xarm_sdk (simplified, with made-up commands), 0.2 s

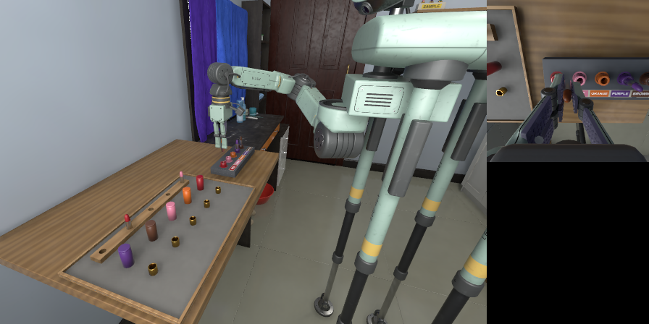R 617 -69 114, 0 0 -100, -4 -100 0, 11. Base. Camera 313 681 419, 25 -87 -43, -96 -29 1
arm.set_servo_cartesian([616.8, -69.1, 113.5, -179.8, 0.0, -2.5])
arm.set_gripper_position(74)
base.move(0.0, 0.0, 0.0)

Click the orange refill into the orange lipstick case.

arm.set_servo_cartesian([606.4, -118.3, 107.3, -180.1, 0.2, -2.5])
arm.set_gripper_position(46)
base.move(-0.1, -0.1, 0.0)
